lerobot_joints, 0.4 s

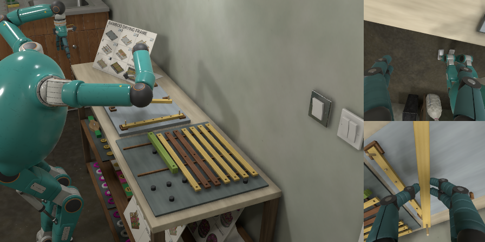R joints 102 69 -51 114 97 -101 12, 471 -178 105, 2 3 -100, 53 85 4, 16, tips 0 -16 145, 12 17 146, -12 17 146. L joints 124 130 -69 132 -60 103 -56, 291 404 190, 0 1 -100, 0 -100 -1, 126, tips 0 75 145, 12 -74 147, -12 -74 147. Torso joints 357. Base. Camera -269 -1778 958, 45 75 -48, 86 -51 0
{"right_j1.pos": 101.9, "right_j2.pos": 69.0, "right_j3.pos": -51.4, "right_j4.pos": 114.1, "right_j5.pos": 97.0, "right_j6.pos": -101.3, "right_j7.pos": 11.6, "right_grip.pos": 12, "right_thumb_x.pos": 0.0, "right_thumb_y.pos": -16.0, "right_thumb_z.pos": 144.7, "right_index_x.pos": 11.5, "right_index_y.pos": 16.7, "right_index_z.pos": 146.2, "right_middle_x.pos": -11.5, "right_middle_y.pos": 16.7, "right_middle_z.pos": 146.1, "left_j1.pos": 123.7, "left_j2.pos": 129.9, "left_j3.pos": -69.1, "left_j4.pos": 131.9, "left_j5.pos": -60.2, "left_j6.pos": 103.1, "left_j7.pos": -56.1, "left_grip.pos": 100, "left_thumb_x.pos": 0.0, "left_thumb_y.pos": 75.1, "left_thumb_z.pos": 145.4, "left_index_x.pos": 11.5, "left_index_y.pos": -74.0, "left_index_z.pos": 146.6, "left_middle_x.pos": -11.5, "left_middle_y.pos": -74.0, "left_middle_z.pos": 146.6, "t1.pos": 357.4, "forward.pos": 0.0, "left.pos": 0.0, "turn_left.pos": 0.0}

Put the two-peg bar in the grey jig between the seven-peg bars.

{"right_j1.pos": 107.6, "right_j2.pos": 53.7, "right_j3.pos": -56.3, "right_j4.pos": 102.0, "right_j5.pos": 92.1, "right_j6.pos": -101.6, "right_j7.pos": -2.4, "right_grip.pos": 1, "right_thumb_x.pos": 0.0, "right_thumb_y.pos": 10.4, "right_thumb_z.pos": 130.5, "right_index_x.pos": 11.5, "right_index_y.pos": -4.9, "right_index_z.pos": 136.6, "right_middle_x.pos": -11.5, "right_middle_y.pos": -3.6, "right_middle_z.pos": 137.3, "left_j1.pos": 123.8, "left_j2.pos": 130.0, "left_j3.pos": -69.0, "left_j4.pos": 131.8, "left_j5.pos": -60.1, "left_j6.pos": 103.1, "left_j7.pos": -56.2, "left_grip.pos": 100, "left_thumb_x.pos": 0.0, "left_thumb_y.pos": 75.1, "left_thumb_z.pos": 145.4, "left_index_x.pos": 11.5, "left_index_y.pos": -74.0, "left_index_z.pos": 146.6, "left_middle_x.pos": -11.5, "left_middle_y.pos": -74.0, "left_middle_z.pos": 146.6, "t1.pos": 356.9, "forward.pos": 0.0, "left.pos": -0.1, "turn_left.pos": 0.0}
